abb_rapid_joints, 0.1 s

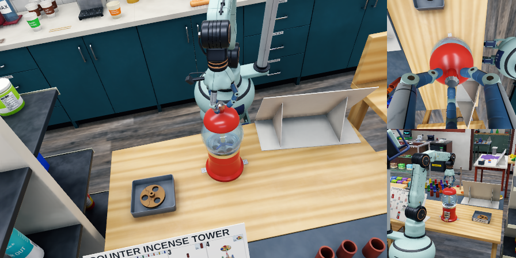R joints 19 -1 91 4 79 -164, 394 -125 346, -1 0 -100, -81 58 1, 40, tips 0 -28 146, 25 14 146, -24 14 146. Torso joints 143. Base. Camera 1082 -255 939, -71 3 -70, 16 98 -12
MoveAbsJ [19.1,-0.7,91.4,3.7,78.8,-163.8], vmax, fine, tool0;
g_MoveTo 40.2;
Set_thumb [0.0,-28.1,146.3];
Set_index [24.6,13.7,146.3];
Set_middle [-24.5,13.9,146.5];
Set_torso [142.7];
Set_base [0.0,0.0,0.0];

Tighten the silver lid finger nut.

MoveAbsJ [19.2,-0.8,91.5,3.8,78.7,-164.9], vmax, fine, tool0;
g_MoveTo 40.6;
Set_thumb [0.0,-28.7,146.3];
Set_index [24.7,13.7,146.2];
Set_middle [-24.2,13.8,146.5];
Set_base [0.0,-0.2,0.0];
